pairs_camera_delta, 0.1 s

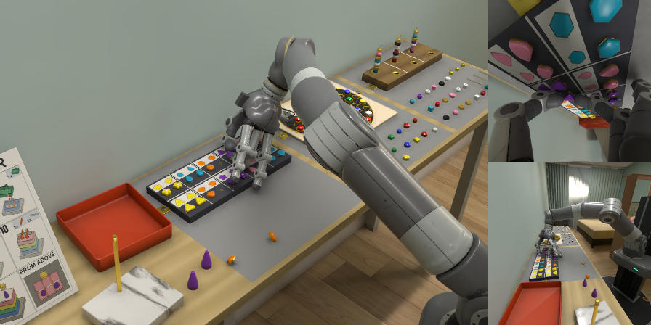R -32 -17 1559, -53 78 33, 31 54 -78, 17, tips 0 -23 158, 30 114 165, 0 18 160, -30 113 166. Base. Camera 939, 5 -80 -59

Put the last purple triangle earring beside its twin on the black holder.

position x=+1 y=+3 z=+2 rotation rx=+0.4 ry=+0.3 rz=-0.4 grip=-15 thumb thumb_x=+0 thumb_y=+1 thumb_z=-1 index index_x=+0 index_y=+0 index_z=+0 middle middle_x=+0 middle_y=-2 middle_z=-1 ring ring_x=+0 ring_y=+1 ring_z=-1 | base forward=+0 left=+0 turn_left=+0.0
